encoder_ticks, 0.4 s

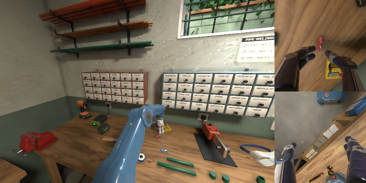R joints 136 0 54 0 -80 -90, 663 -225 217, 1 0 -100, 0 100 0, 126, tips 0 -75 146, 12 74 147, -12 74 147. L joints 123 40 47 -23 -64 -133, 602 604 57, 7 8 -99, 27 96 10, 25, tips 0 21 145, 12 -20 147, -12 -21 147. Torso joints 710. Camera 123 83 620, 45 85 -27, 88 -47 -2
3593,2048,2667,2048,1141,1024,126,0,-75,146,12,74,147,-12,74,147,3442,2502,2581,1781,1320,539,25,0,21,145,12,-20,147,-12,-21,147,710

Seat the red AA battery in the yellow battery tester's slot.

3592,2048,2667,2048,1140,1024,126,0,-75,146,12,74,147,-12,74,147,3398,2495,2522,1818,1272,432,25,0,21,145,12,-20,147,-12,-21,147,710
